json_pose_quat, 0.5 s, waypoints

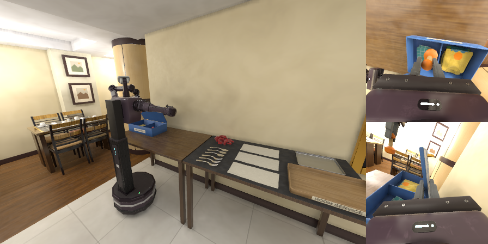R 507 -70 313, 0 100 0, 89 0 46, 13. L 316 119 372, 0 -21 -98, 0 98 -21, 28. Base. Camera -881 -1359 656, 80 54 -26, 55 -83 -3
{"right": {"position": [0.507, -0.070, 0.313], "rotation": [0.370, -0.367, -0.604, -0.603], "gripper": 0.013}, "left": {"position": [0.316, 0.119, 0.372], "rotation": [0.000, 0.000, 0.994, -0.105], "gripper": 0.028}, "base": [0.000, 0.000, 0.000]}

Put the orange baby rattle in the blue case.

{"right": {"position": [0.539, -0.069, 0.326], "rotation": [0.414, -0.415, -0.571, -0.574], "gripper": 0.012}, "left": {"gripper": 0.024}}
